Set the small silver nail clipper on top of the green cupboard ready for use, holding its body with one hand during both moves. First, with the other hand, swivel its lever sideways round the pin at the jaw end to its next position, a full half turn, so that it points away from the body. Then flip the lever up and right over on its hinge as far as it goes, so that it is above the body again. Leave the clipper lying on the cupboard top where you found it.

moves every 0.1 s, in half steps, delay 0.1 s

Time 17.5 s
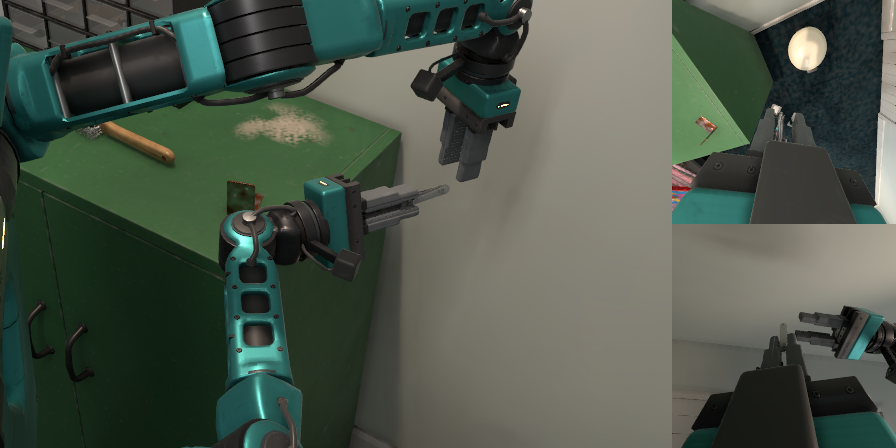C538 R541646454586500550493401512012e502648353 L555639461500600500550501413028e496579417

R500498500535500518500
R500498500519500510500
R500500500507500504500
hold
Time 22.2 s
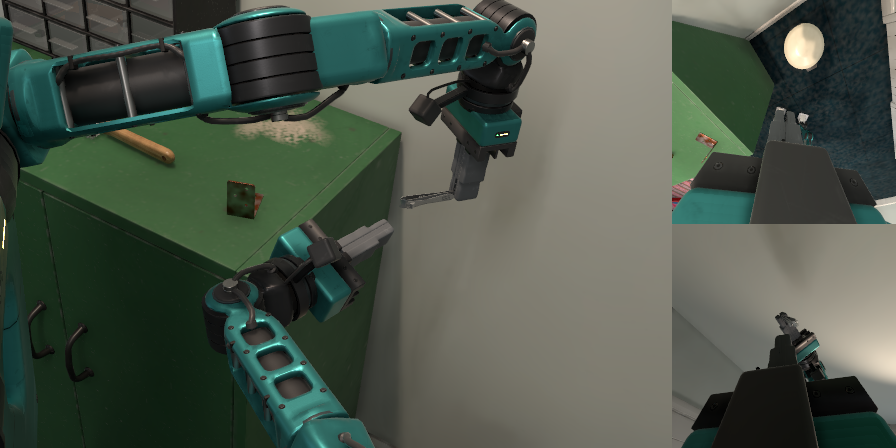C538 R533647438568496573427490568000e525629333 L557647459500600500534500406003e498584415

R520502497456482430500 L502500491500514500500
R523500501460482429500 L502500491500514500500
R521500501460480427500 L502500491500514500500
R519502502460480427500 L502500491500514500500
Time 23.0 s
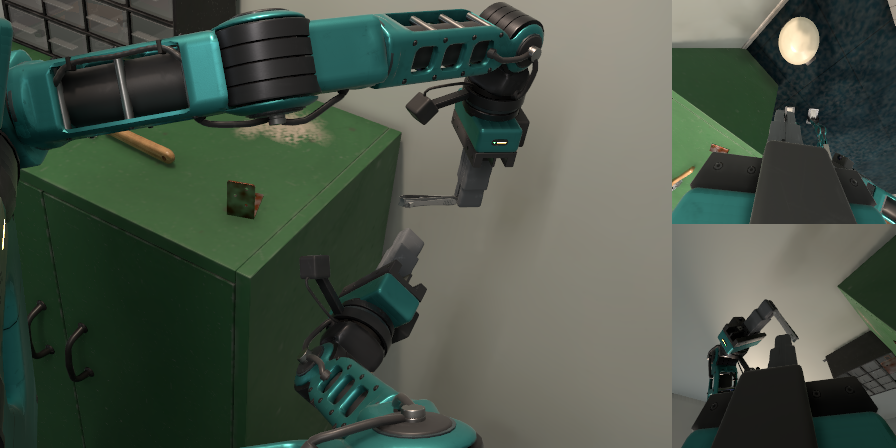C538 R542649438533489594460588524000e531611326 L558647455499600500515500401003e498584414

R521506509468472438500e503488487 L502500491500510500500e499498496
R521506520479468456500e498488509 L501500496500508500500e500500500
R518504533490464478500
R514502540496462491500e485500557 L500498500500502500500e500500500
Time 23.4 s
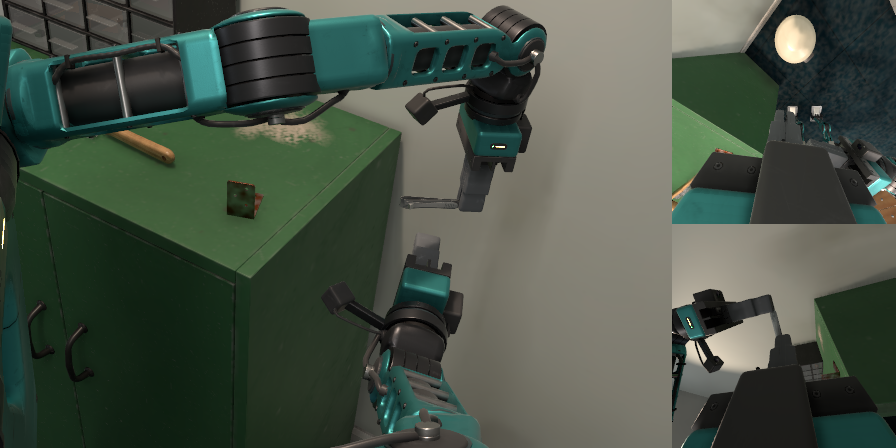C538 R546650441509498600498600502000e530609328 L559647453500600500508500400003e498584413

R507500539497468497500e482512560 L500500500
R504502534498480500500e482520545
R501502522500490500500e488520528
R499500513
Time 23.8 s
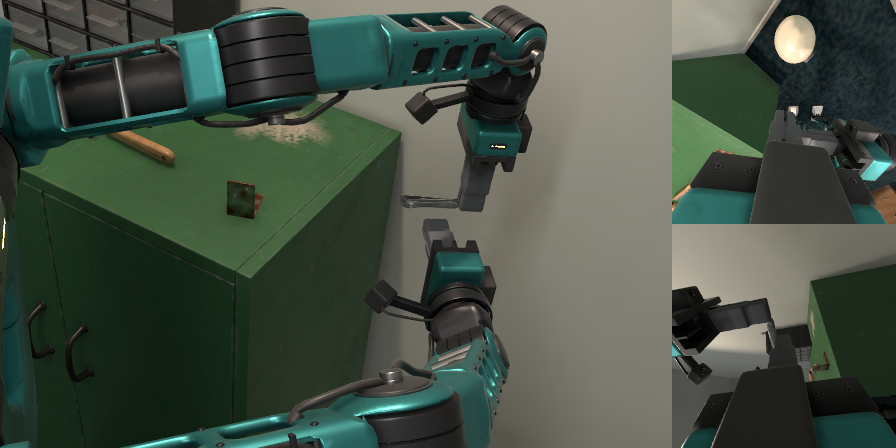C538 R548650449489500599500600500000e526613338 L559647453500600500507500400003e498584413

hold
hold
hold
hold
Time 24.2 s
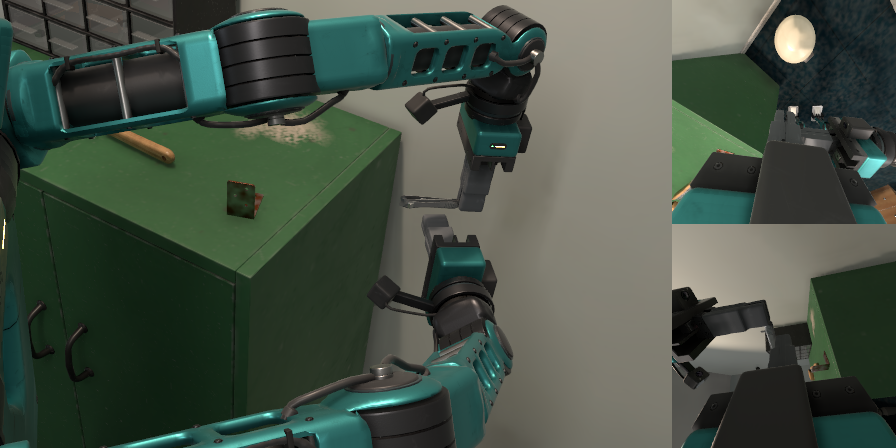C538 R548650450488500599500600500000e526613339 L559647453500600500507500400003e498584413

hold
R499500504
R500498510e497508503
R498498511e498512500
R500496508e499508502
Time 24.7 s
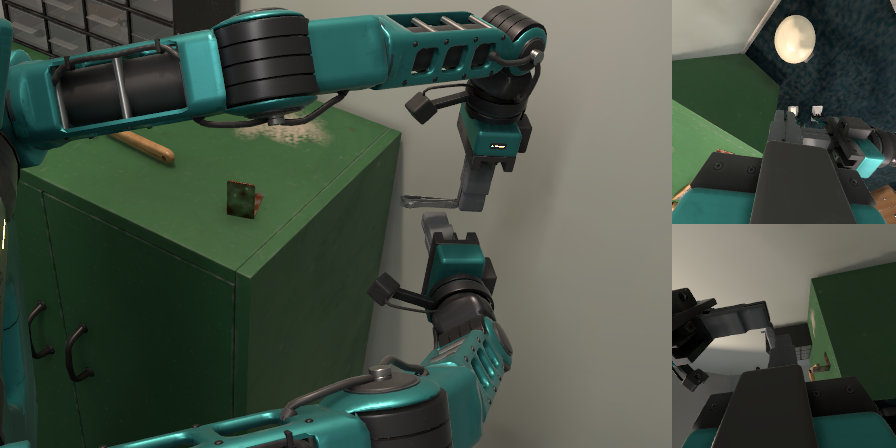C538 R548650452488500599500600500000e526614339 L559647453500600500507500400003e498584413

R501490504
R499484502
R500476500
R500468500
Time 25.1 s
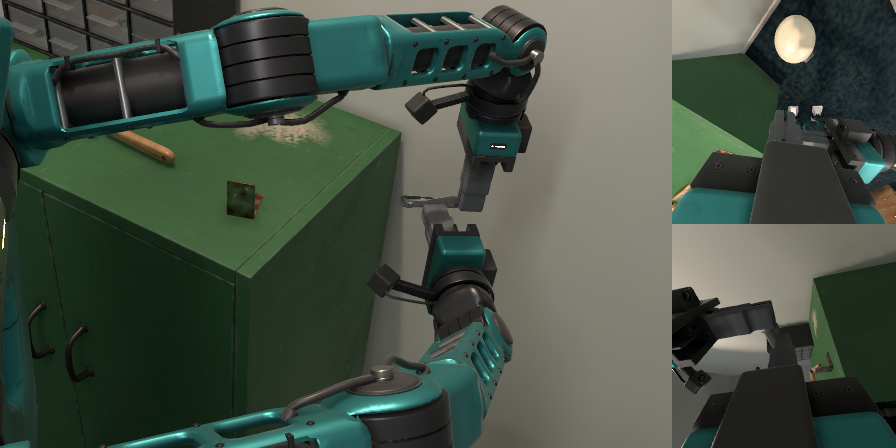C538 R548646452488500599500600500000e526613339 L559647453500600500507500400003e498584413

R500466500
R498466500
R488466503500502500500
R478468503500504500500
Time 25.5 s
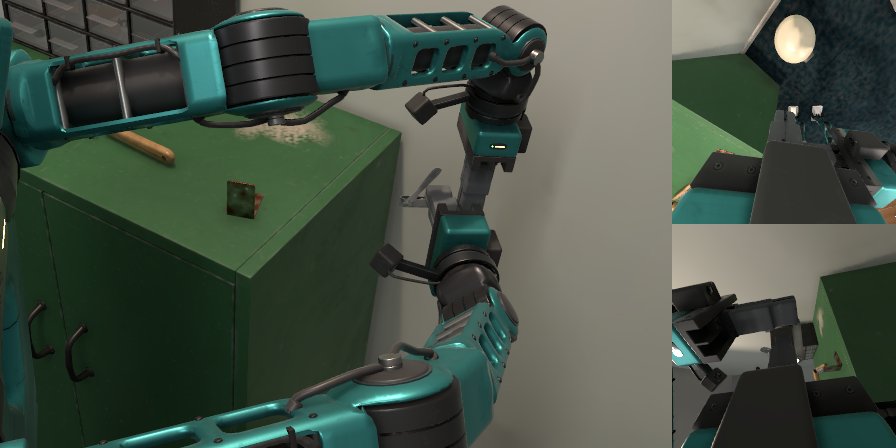C538 R547639452489500599500600500000e527607336 L559647453500600500507500400003e498584413

R467474502500506502500
R463482501500506500500
R459492500
R456502498
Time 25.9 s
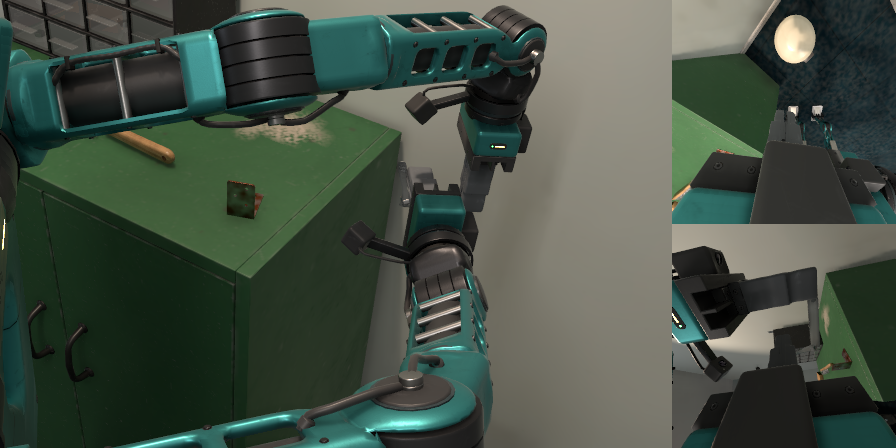C538 R539635452493500600500600500000e529607331 L559647453500600500507500400003e498584413

R458516498
R464524496
R473526498
R482524500
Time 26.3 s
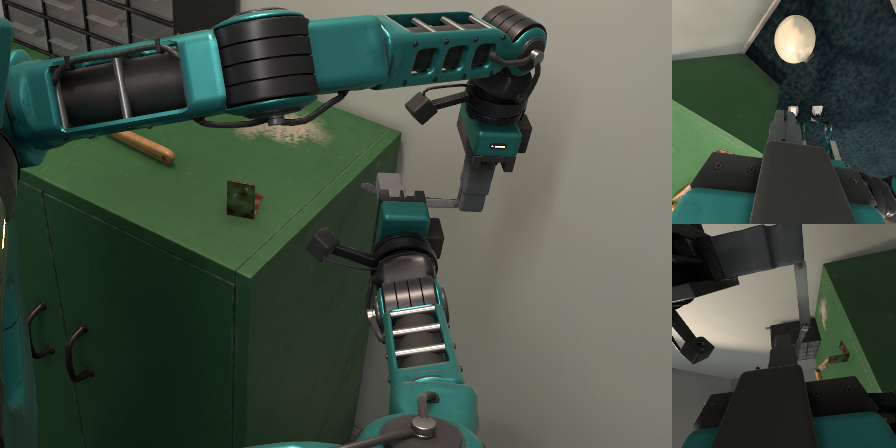C538 R531639452493500600500600500000e530614328 L559647453500600500507500400003e498584413

R490520500
R494514499
hold
hold
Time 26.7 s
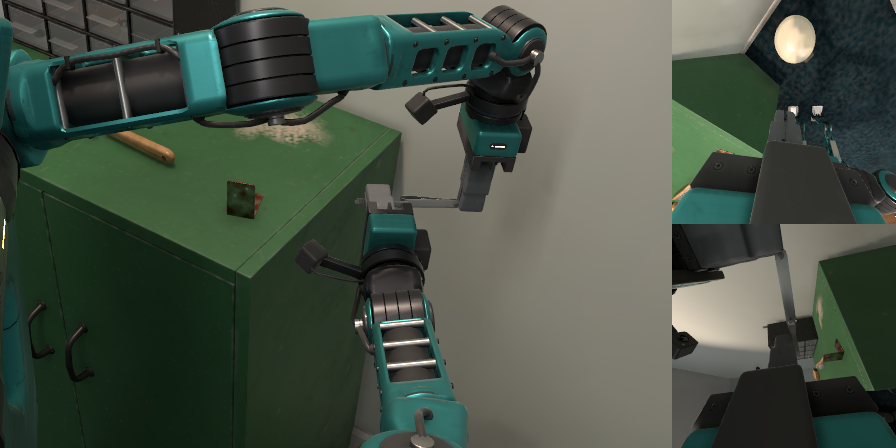C538 R530643452492500600500600500000e530617328 L559647453500600500507500400003e498584413

hold
R499496502500510500500e498528492
R497492505500516500500e496548483
R495490503500516502500e495542489
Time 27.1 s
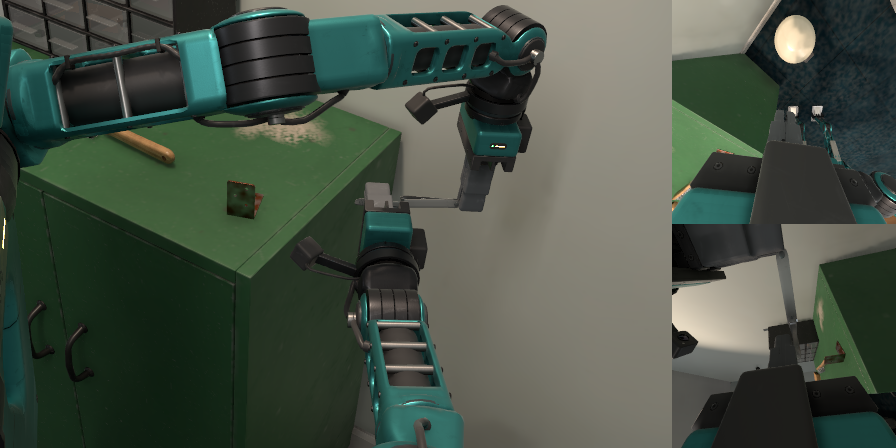C538 R529642452499500600500600500000e529622326 L559647453500600500507500400003e498584413

R491490504500518500500e499502504
R491494506500522500500
R494498508500526500500
R495500505500528500500e495446540
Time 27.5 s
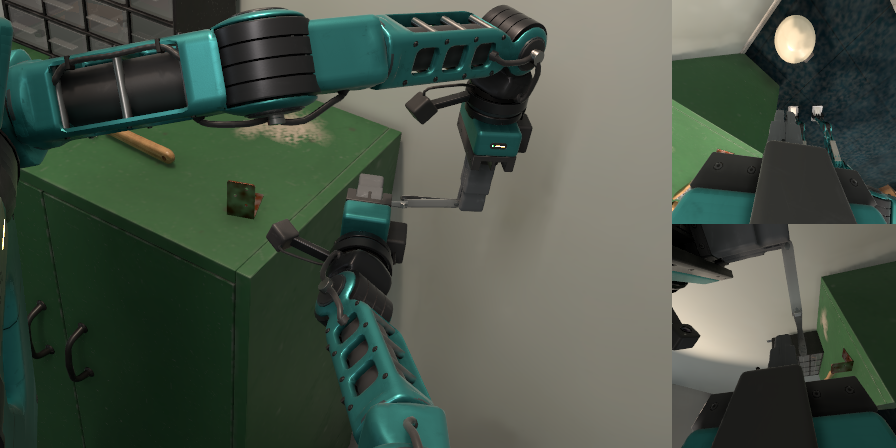C538 R527640454514499599500600501000e529617330 L559647453500600500507500400003e498584413

R494500508500536500500
R490500511500552500500
R484504512498562500500
R484506510498564500500
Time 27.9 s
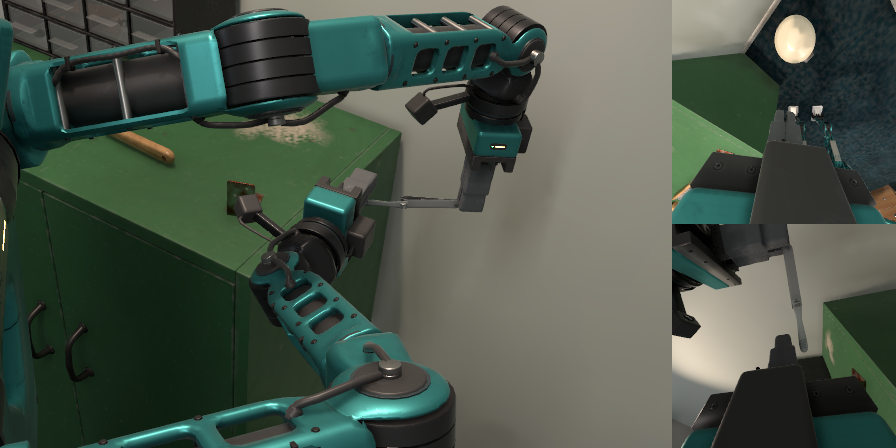C538 R525640456548499588500600501000e524612344 L559647453500600500507500400003e498584413

R487512507498554500500
R490522502500536502500
R497524495500520502500
R504516481500508500500
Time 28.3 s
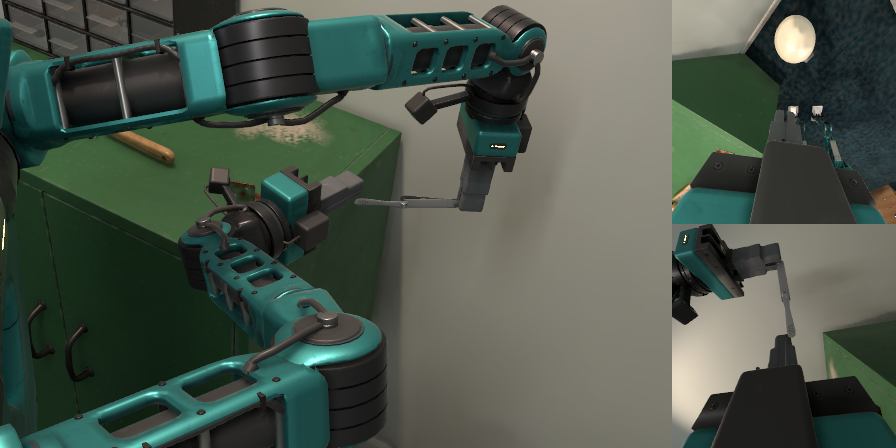C538 R523644456571500570500600500000e515618356 L559647453500600500507500400003e498584413

R508508471
R512504466
R520502464
R530502462
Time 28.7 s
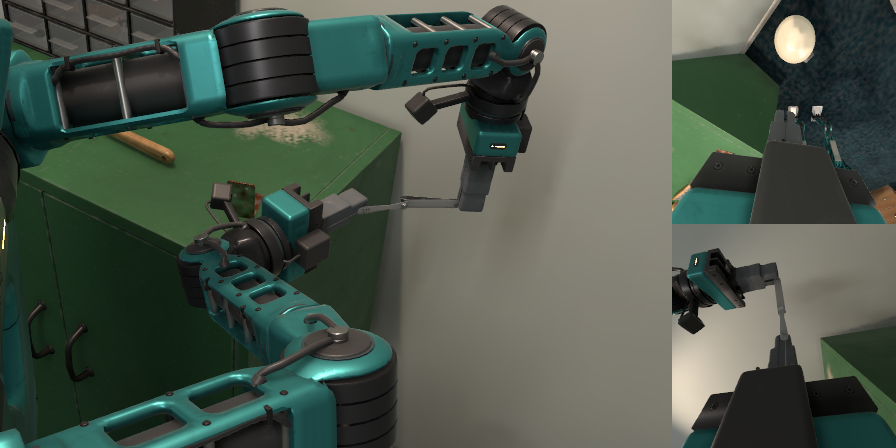C538 R526645449572500570500600500000e519618350 L559647453500600500507500400003e498584413

R539504466
R548504476
R552500487
R551500498
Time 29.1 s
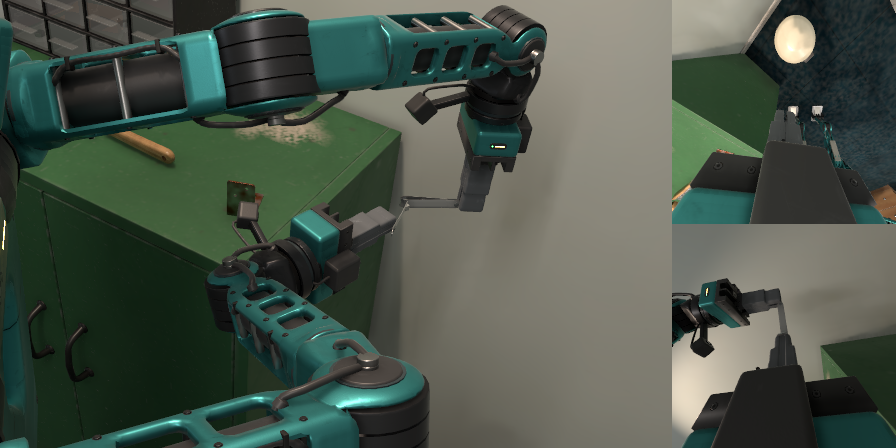C538 R536646443572500570500600500000e524616343 L559647453500600500507500400003e498584413

R549500500
R550498496
R546498495
R534498498
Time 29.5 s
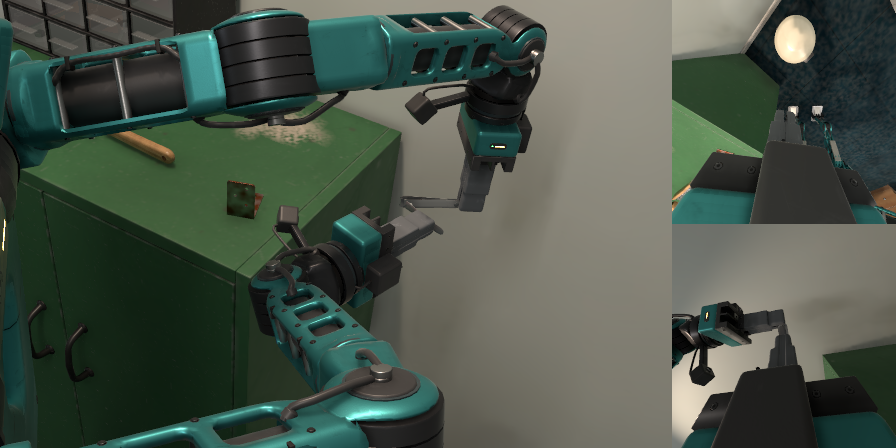C538 R548646443572500570500600500000e525615340 L559647453500600500507500400003e498584413

R523498503
R514498507
R506498509
hold
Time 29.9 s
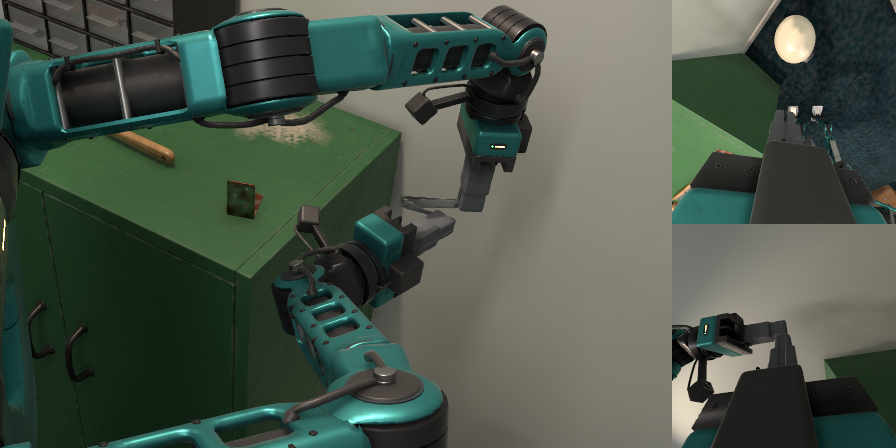C538 R551645444572500570500600500000e525615341 L559647453500600500507500400003e498584413

hold
hold
R496502491
R489502480500500500540
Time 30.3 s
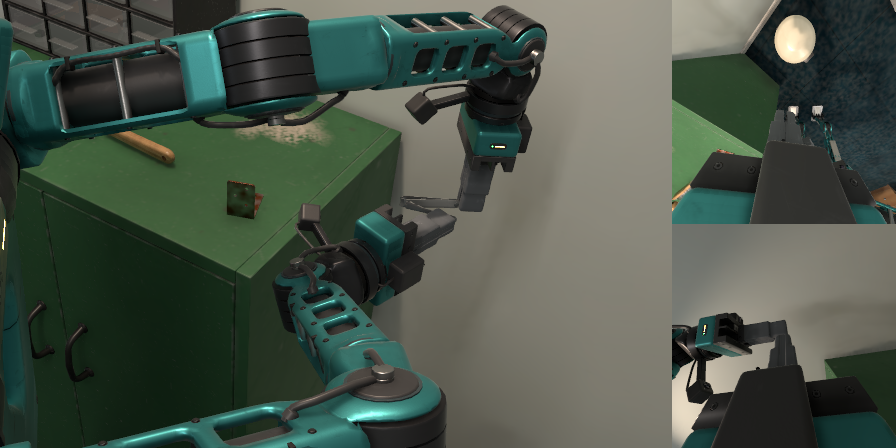C538 R550646443572500570500600500000e525615340 L559647453500600500507500400003e498584413

R481500457500500500540 L493502506500508500500
R473500439500500500540 L482504519500518500500
R470500425500500500540 L460510540500540500500
R471500423500500500538 L439518564500564500500
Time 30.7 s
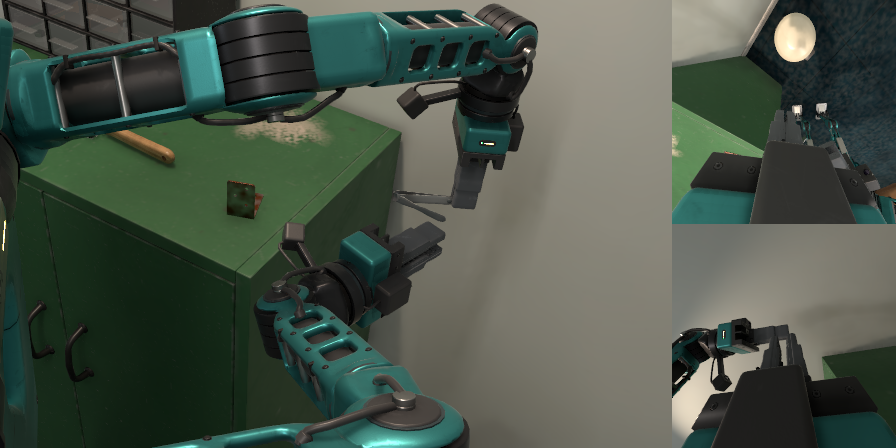C538 R545646431572500570500600500021e529613331 L554648458500600500491500400003e497582413

R479500437 L425522580500580500500e488466526
R485500456 L418524588500588500500e487464540
R493500479 L415526591500592502500e486468551
R499500494 L413526591502592501500
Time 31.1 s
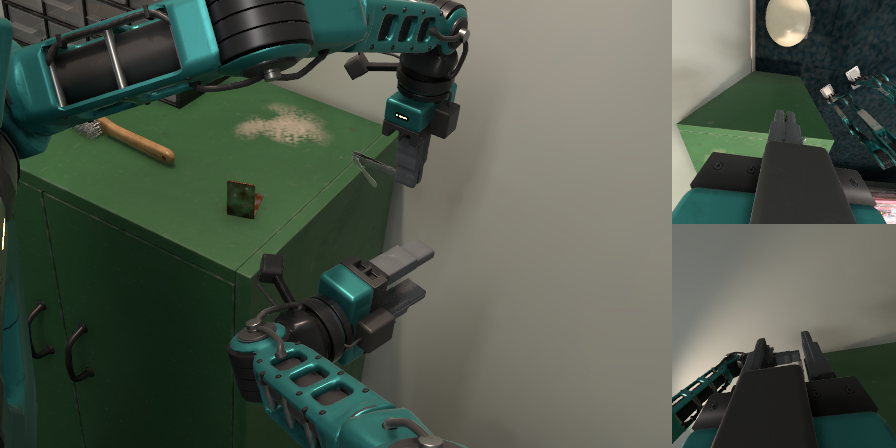C538 R541645421572500570500600500050e531612324 L537653476500600500433500426003e494574421

L414526589500592500500e485486557
L414526589500590500500e494506551
R500500500 L418526588500578502500e499520548
L421526583502564501500e493514557
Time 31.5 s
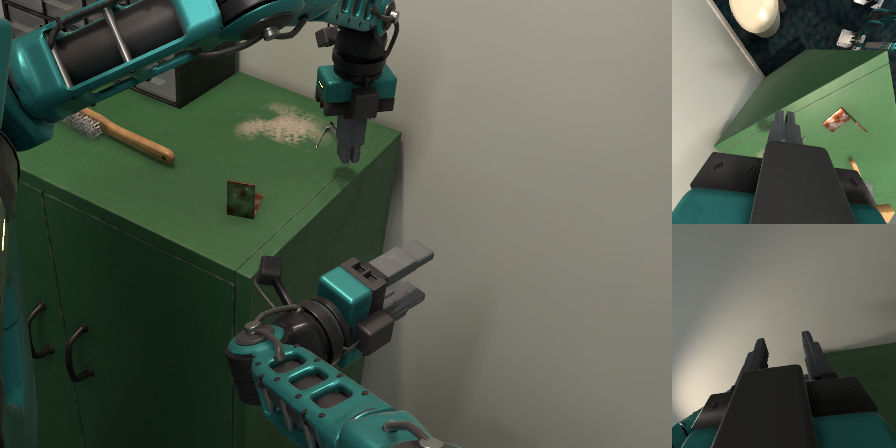C538 R541646421572500570500600500050e531612324 L518659495500600499402500481003e492575434

L425526580502544500500
L426526578500528500500
L432526574500520500500
L434526569500516500500
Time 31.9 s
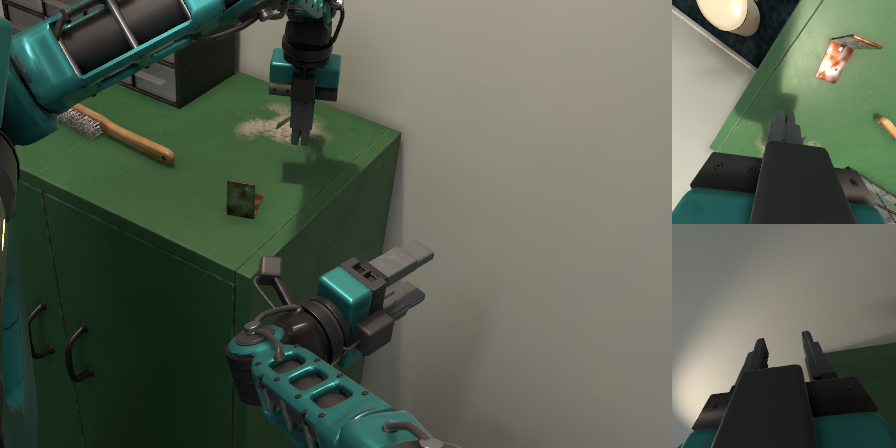C538 R541646421572500570500600500050e531612324 L500666514500600499400500508003e487577449

L434524569502514500500
L434524569502514500500
L436526567500514500500
L439526564500514500500
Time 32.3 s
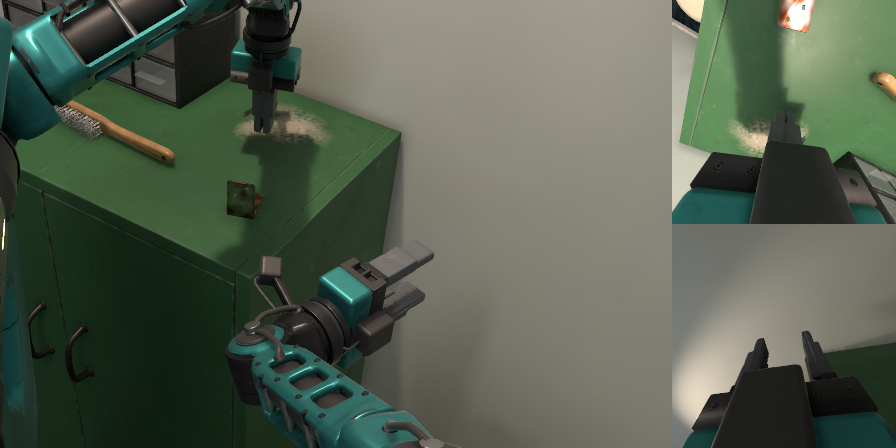C538 R541646421572500570500600500050e531612324 L487671527500600499402500518003e480581463

L453528551502512500500
L467532535502508500500
L484532518
L495528505
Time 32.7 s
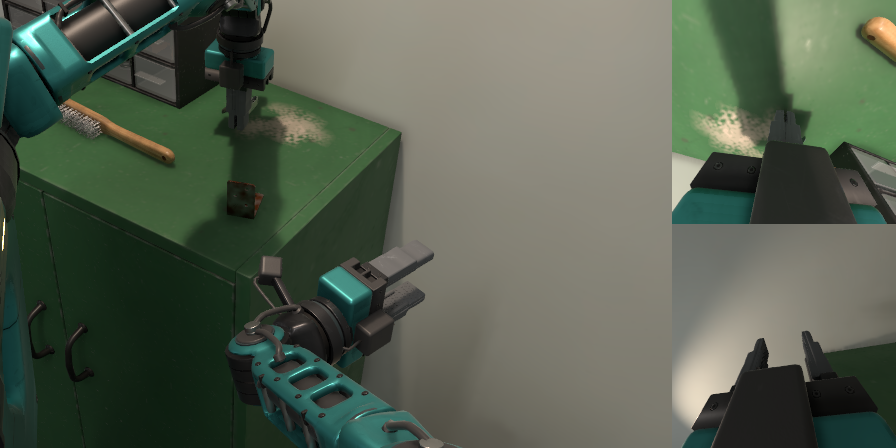C538 R541646421572500570500600500050e531612324 L479678535500600500403500524003e475588471

L500518500
L500508500
hold
hold
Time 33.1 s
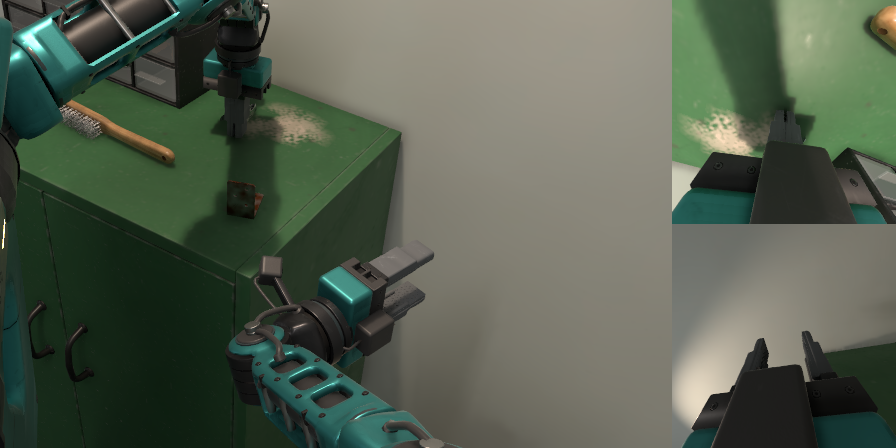C538 R541646421572500570500600500050e531612324 L479680535500600500403500524003e475589471

L502500500500500500517
hold
hold
hold
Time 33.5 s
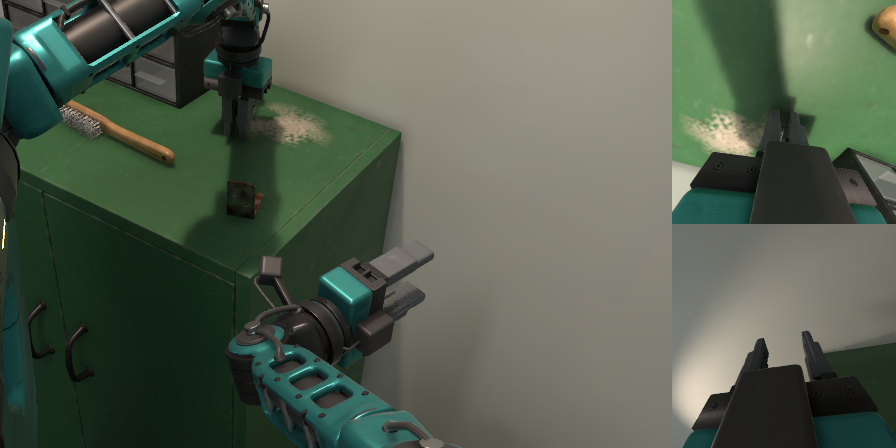C538 R541646421572500570500600500050e531612324 L479680535500600500403500524020e475589471

L500498498
L497490497
L497476495500500500520
L497454488
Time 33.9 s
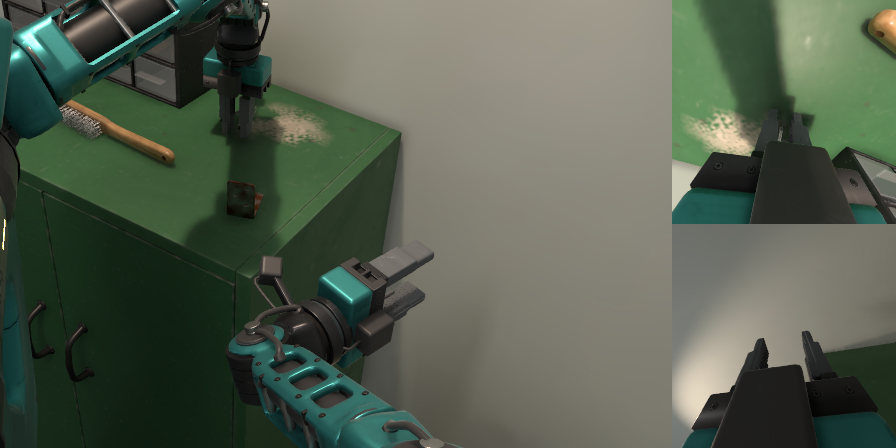C538 R541646421572500570500600500050e531612324 L478678535500600500403500524020e475587470

L498434482e499446478
L495422481e495440472
L495420481e497446470
L496434484e498458474
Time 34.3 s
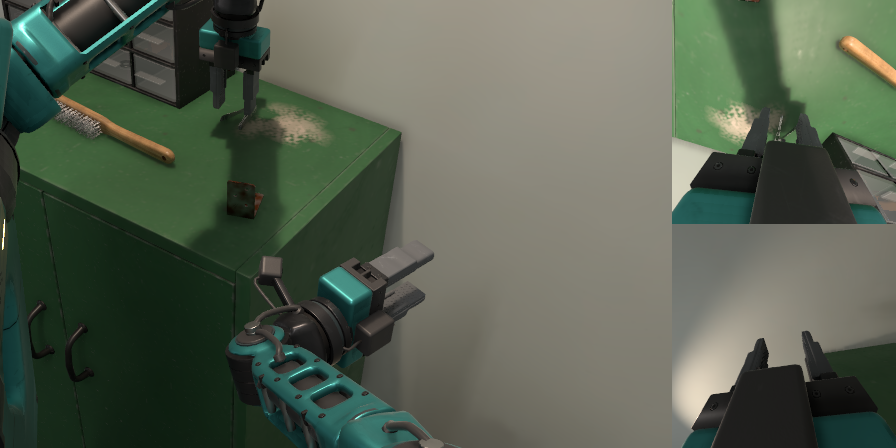C538 R541646421572500570500600500050e531612324 L478662531501600501403500524040e475575464

L497452488e498470482
L499476494e498486492
hold
L500500500
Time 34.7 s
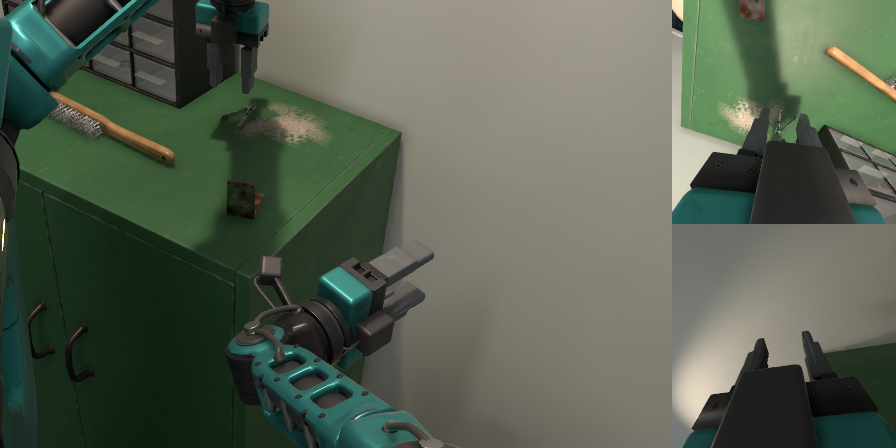C538 R541646421572500570500600500050e531612324 L477655529500600500403500524040e474571462

L500500500
hold
hold
hold
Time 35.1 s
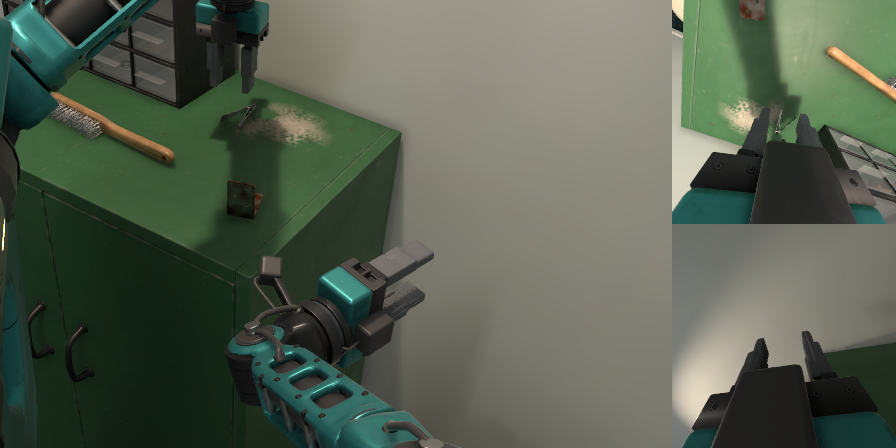C538 R541646421572500570500600500050e531612324 L477655529500600500403500524040e474571462

hold
hold
hold
hold
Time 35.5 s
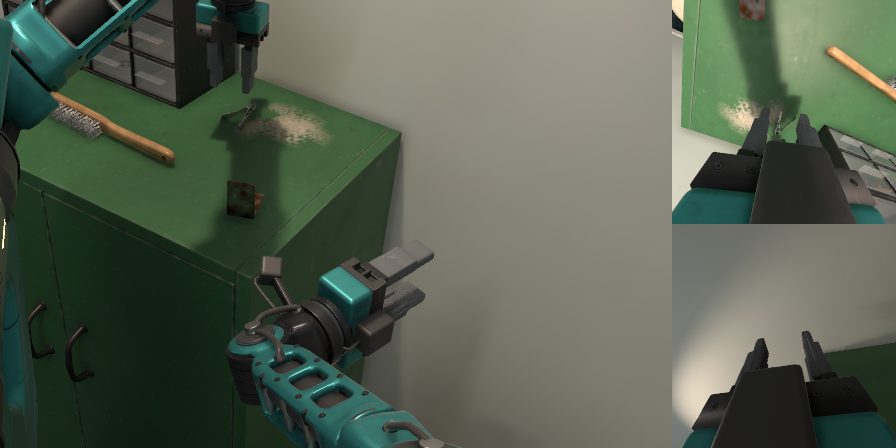C538 R541646421572500570500600500050e531612324 L477655529500600500403500524040e474571462

done
